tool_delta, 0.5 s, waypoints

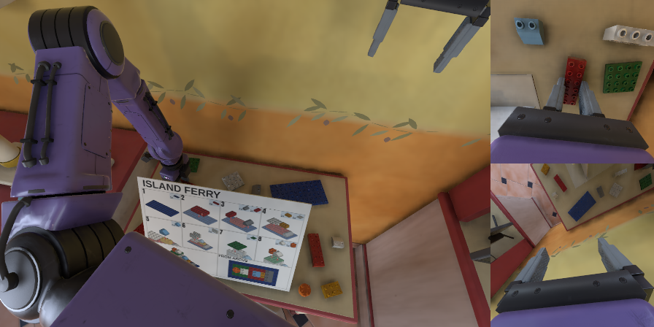R 272 210 369, 0 100 0, -89 0 46, 94. L -226 707 406, -1 100 0, 36 0 93, 30. Base. Camera 738, 0 82 57, 100 0 0

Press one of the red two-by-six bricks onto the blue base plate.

R500500500 L499500496500500500484 B500500500
